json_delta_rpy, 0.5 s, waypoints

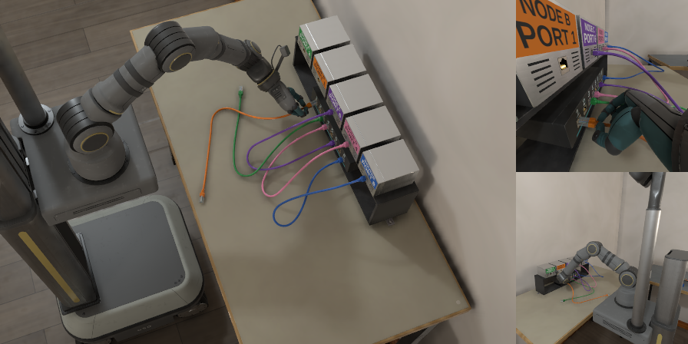R 610 -8 856, 70 -12 -70, -17 -99 1, 0, tips 13 32 90, 15 46 94, 6 38 53. Base. Camera 129 -837 2351, 18 41 -89, 94 -35 2

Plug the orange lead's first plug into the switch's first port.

{"arm": {"position": {"x": 1.2, "y": 1.6, "z": 1.7}, "rotation": {"roll": 0.0, "pitch": 2.3, "yaw": -3.1}, "thumb": {"thumb_x": 6.8, "thumb_y": 25.9, "thumb_z": -22.8}, "index": {"index_x": 8.2, "index_y": -28.2, "index_z": -30.1}}}
